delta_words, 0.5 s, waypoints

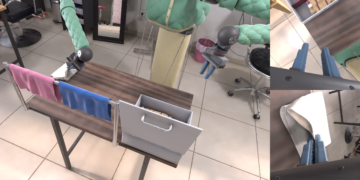R -357 832 1036, -61 74 27, -68 -67 30, 3. L 403 581 751, -18 98 -8, -41 0 91, 28. Camera 1653, 7 69 72, 100 -10 0

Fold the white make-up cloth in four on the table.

R right 9 down 23 near 7 tipaway 3 ccw 1 tipleft 8 open 2 L right 0
